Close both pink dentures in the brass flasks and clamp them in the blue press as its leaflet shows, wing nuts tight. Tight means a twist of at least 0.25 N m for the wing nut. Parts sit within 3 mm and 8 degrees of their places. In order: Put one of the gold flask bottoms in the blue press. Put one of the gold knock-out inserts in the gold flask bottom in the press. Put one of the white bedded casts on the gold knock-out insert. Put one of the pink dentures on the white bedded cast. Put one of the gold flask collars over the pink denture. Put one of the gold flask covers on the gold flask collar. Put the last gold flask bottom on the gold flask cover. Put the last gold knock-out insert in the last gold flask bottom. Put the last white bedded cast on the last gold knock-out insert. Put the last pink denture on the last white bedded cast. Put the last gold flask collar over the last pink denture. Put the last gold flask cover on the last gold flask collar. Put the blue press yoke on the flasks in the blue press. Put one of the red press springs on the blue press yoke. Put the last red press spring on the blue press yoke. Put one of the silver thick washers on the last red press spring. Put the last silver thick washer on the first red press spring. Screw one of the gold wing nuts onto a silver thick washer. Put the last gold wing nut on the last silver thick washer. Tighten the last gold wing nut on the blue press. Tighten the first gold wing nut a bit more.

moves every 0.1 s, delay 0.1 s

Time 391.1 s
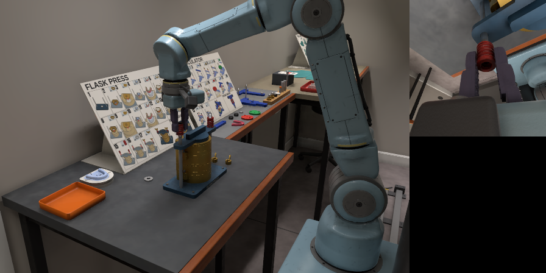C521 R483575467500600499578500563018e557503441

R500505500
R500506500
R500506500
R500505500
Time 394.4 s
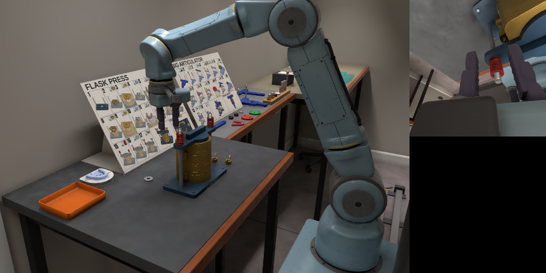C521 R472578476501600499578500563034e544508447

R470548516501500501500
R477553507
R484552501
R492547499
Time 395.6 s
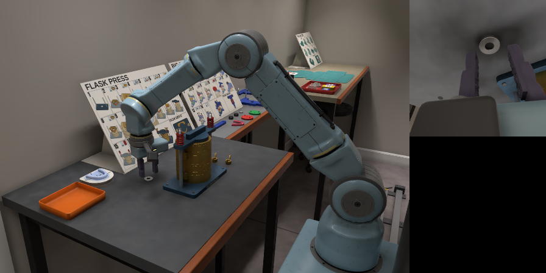C521 R457615484500600500578500563034e522525456

R500510500
R501511501
R502509501500500500466
hold
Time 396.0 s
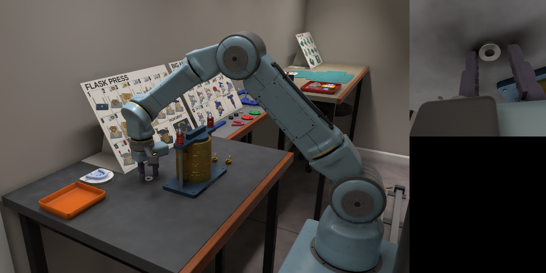C521 R457619484500600500578500563033e521526456

R500502500
hold
R500499500
R500494500
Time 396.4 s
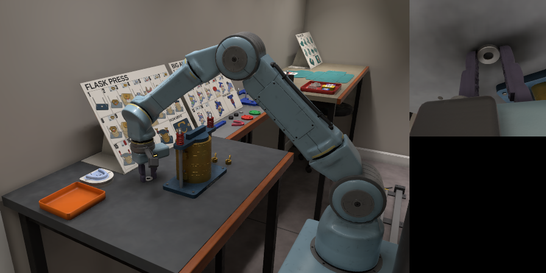C521 R457620484500600500578500563025e521526456

R499486500
R497474501
R496463501
R498452500
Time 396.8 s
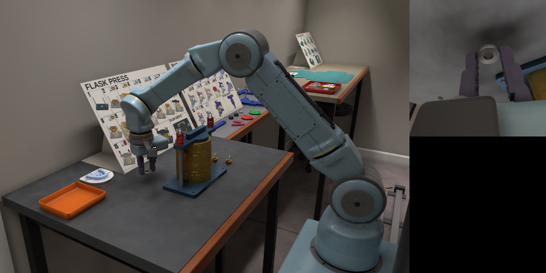C521 R457612484500600500578500563025e522525456

R502446497
R510444492
R518446487
R527453482
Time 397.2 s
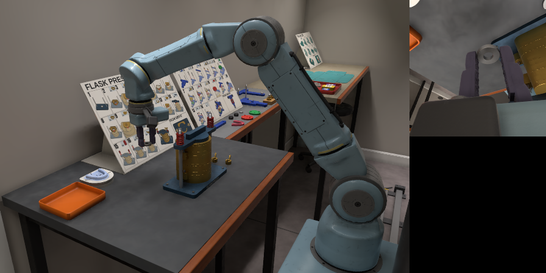C521 R459588482500600500578500562025e530518452

R535460478
R539469476
R538477476
R531487480
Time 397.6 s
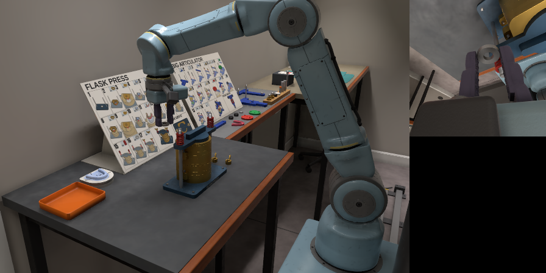C521 R474572472499600500578501562025e546507445

R523496485
R512504491
R505507496
R501506499
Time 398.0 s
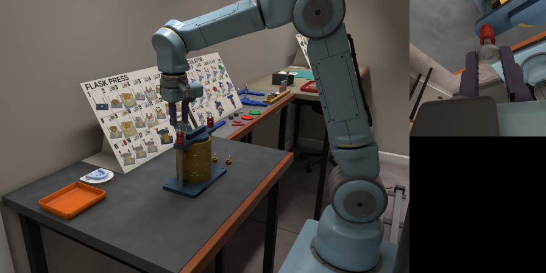C521 R483571467500600500578500563025e557502441

hold
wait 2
R500501501
R500503501500500499500
R501505500
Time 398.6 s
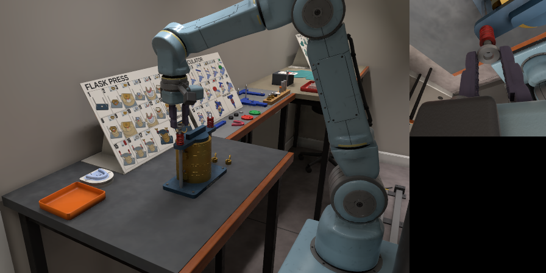C521 R483572467500600500578500563025e557502441

R500505500
R500505500
R500506500
R500505500
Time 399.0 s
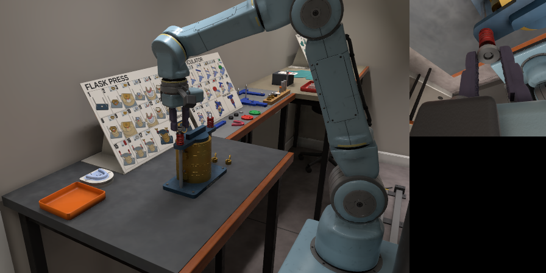C521 R483575467501600500578500563025e556503441

R500505500
R500505500
R500505500
R500504500
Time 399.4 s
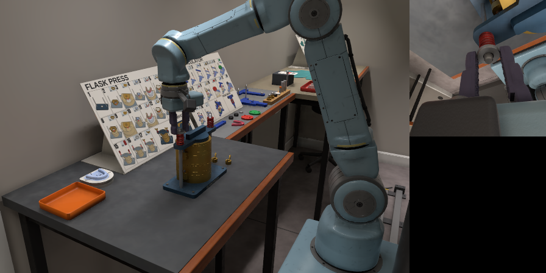C521 R483577467501600500578500563025e556503441

R500500500
hold
hold
hold
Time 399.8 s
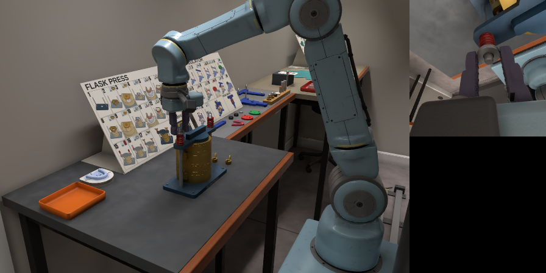C521 R483577467501600500578500563025e556503441

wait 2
R500500500500500500510
R500500500499500500508
hold
R500500500500500500500
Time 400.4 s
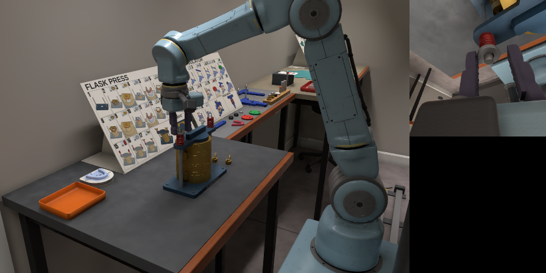C521 R483577467501600499578500563033e555503441

hold
R499499499
R498498499
R499494500
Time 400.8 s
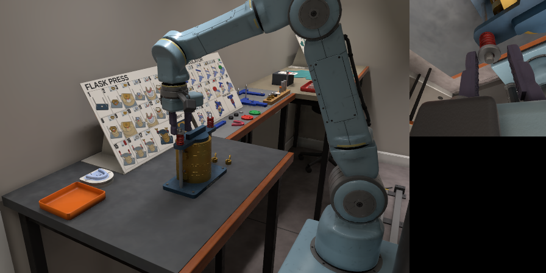C521 R483577467501600499578500563033e555503441

R499490504500501500500
R496490513501505501500
R491493523502511501500
R489497531503522502500
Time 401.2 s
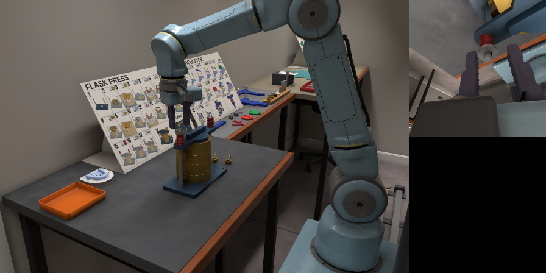C521 R481573470500600500581500558033e555503442

R489501534505532503500
R491504533507538502500
R492505531507540501500
R493507530507539501500
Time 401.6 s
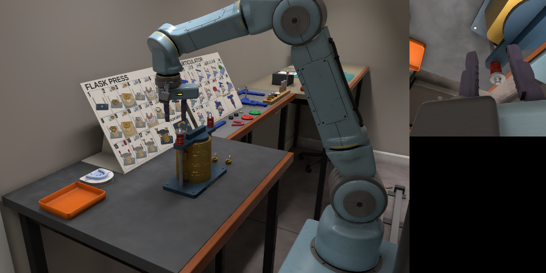C521 R477574484500600508599499513033e549506444

R496510529507539500500
R498513527507539499500
R499516526507540497500
R502519523506540496500
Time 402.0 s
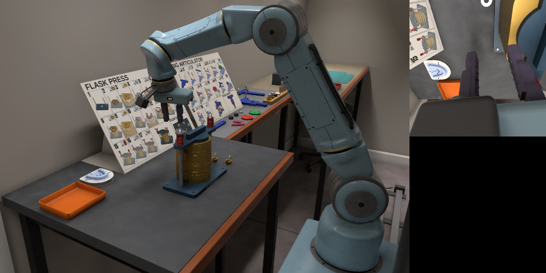C521 R475578497508598517589500455033e539510446

R504523519506540496500
R508525515505539495500
R508526511504539494500
R510528508503540494500
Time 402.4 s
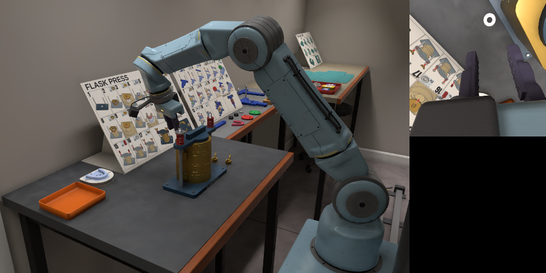C521 R478588504525596514549500413033e527518448

R511528505502539494500
R512529503500539493500
R512531500499537493500
R513534498499531495500
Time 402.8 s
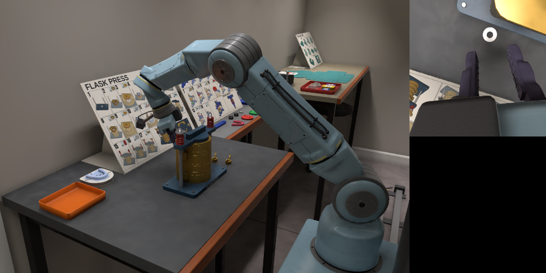C521 R482600506539592496491500400033e517528451

R512533496499522496500
R507527497499512498500
R501517498
R500507499
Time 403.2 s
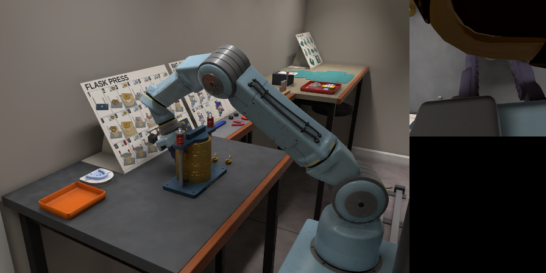C521 R486613505540590484463499407033e512535454

R500502500
R500500500500500500500
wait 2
R500505500
R500510500
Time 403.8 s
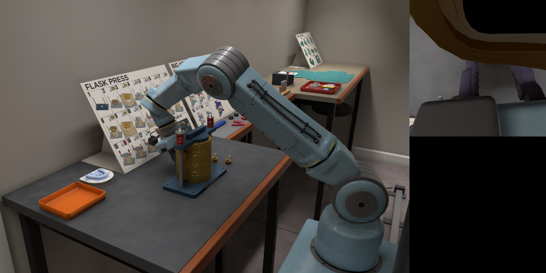C521 R486614505540590484463499407033e511536454

R500511499
R499509498500500500467
R499505499
hold
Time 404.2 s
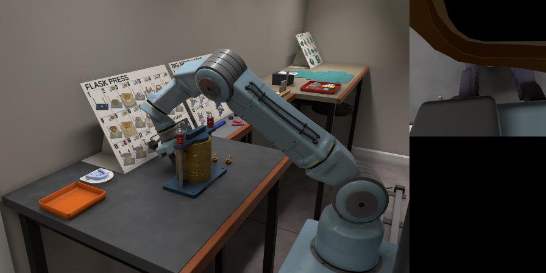C521 R486618505540590484463500407033e510538454

hold
hold
hold
R500499500
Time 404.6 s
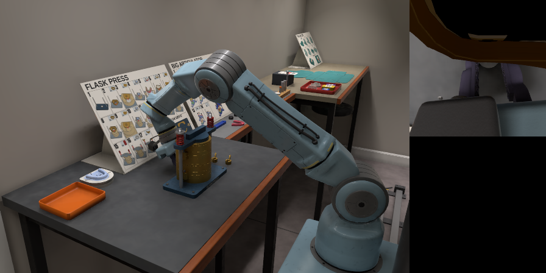C521 R486619505540590484463499407024e509538455

R500493500
R500484501
R499471506500498500500
R498461511500493500500
